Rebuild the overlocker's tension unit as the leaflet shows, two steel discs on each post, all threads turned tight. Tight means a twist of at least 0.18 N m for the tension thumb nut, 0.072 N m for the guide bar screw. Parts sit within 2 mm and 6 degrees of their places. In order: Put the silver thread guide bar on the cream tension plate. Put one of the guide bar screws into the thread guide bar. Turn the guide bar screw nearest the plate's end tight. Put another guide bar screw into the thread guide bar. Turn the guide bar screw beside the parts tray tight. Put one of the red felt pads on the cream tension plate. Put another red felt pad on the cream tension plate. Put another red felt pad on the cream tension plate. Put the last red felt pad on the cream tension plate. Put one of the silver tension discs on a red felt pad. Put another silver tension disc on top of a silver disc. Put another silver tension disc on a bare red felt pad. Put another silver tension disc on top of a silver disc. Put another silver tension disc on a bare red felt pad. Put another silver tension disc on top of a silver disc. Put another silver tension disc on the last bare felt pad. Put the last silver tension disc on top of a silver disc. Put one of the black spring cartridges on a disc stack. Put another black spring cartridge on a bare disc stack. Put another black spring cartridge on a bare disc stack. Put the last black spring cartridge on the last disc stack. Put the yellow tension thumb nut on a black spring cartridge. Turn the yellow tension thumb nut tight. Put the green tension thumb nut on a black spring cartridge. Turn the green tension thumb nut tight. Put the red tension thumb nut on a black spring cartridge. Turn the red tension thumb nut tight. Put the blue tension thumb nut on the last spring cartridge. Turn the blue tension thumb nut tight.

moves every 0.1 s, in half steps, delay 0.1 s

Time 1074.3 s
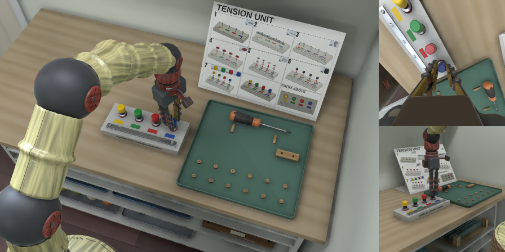C555 R484764444501600500579499562024e447633365

R502496496500610502500
R502496496500610502500
R502496496500610502500
R502496496500610502500
R500496496500610502500
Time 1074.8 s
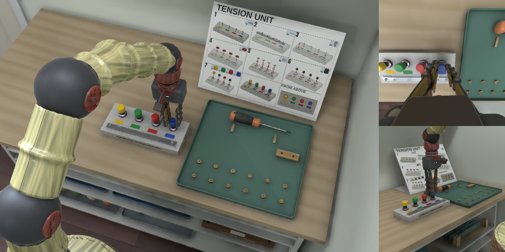C555 R484764443501600500593499463024e447633366

R500496496500610502500
R500496496500610502500
R500496496500610502500
R500496496500610502500
R500496496500608500500
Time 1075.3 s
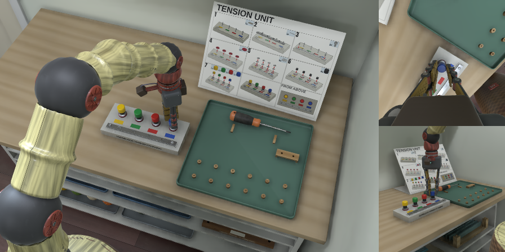C555 R483764443500600499515499401024e447633366

R500496496500608500500
R500496496500610500500
R500496496500610500500
R500498496500610500500
R500498496498610500500
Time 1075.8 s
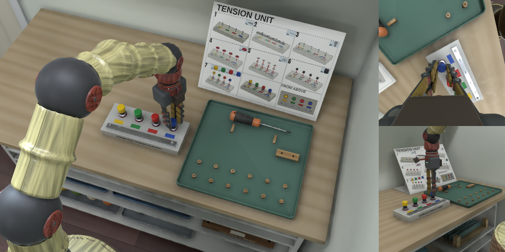C555 R483765443500600500423500436024e447633366

R500498498498610502500
R500498498500602502510
R500498498500562500509
R500498498500522500500
hold
